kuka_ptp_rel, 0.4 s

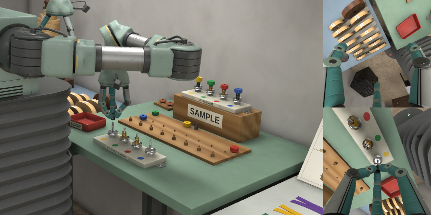R joints 87 36 -84 134 -128 116 119, 349 -130 94, 0 0 -100, -50 86 0, 7, tips 0 -10 146, 12 6 146, -9 6 146. L joints 121 51 -94 120 -104 120 -60, 382 232 260, 0 0 -100, 0 -100 0, 142, tips 0 82 147, 71 -41 147, -71 -41 147. Torso joints 299. Base. Camera -494 -1268 559, 64 70 -30, 75 -66 4

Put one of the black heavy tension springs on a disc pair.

R: PTP_REL {A1 -0.08, A2 -0.06, A3 -0.09, A4 0.06, A5 -0.11, A6 -0.07, A7 0.16}
R: GRIP(0.0)
